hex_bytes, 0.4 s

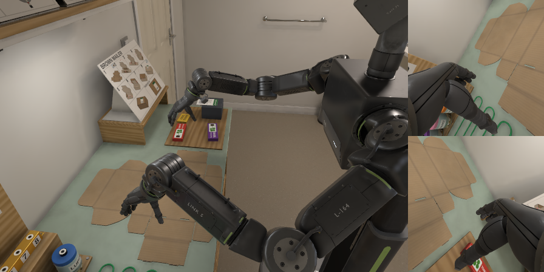R -92 576 960, 6 99 12, -97 9 -21, 81, tips 13 -10 103, 18 89 104, 3 90 105, -11 90 102, -24 88 86. L -161 576 473, 2 99 -13, 88 -8 -47, 81, tips 13 10 103, 18 -89 104, 3 -90 105, -11 -90 102, -24 -88 86. Base. Camera 1599, 0 56 83, 100 1 0

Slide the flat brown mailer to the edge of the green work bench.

85C888AF980080080000080080080080080080080080080080080080080080080082379EB0A800800800000800800800800800800800800800800800800800800800800800800
